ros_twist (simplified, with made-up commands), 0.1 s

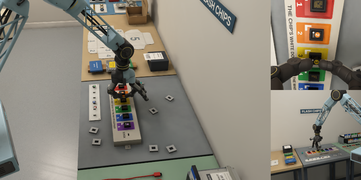R 701 121 62, 0 0 -100, 93 -36 0, 11, tips 0 -18 158, 30 111 168, 0 15 160, -30 111 167. Camera 258 -768 899, 39 68 -62, 87 -49 1

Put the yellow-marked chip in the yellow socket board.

twist: {linear: {x: -0.007, y: 0.000, z: -0.031}, angular: {x: 0.00, y: 0.00, z: 0.00}}
gripper: {position: 0.000}
thumb: {thumb_x: 0.000, thumb_y: 0.000, thumb_z: 0.000}
index: {index_x: 0.000, index_y: 0.000, index_z: 0.000}
middle: {middle_x: 0.000, middle_y: 0.000, middle_z: 0.000}
ring: {ring_x: 0.000, ring_y: 0.000, ring_z: 0.000}
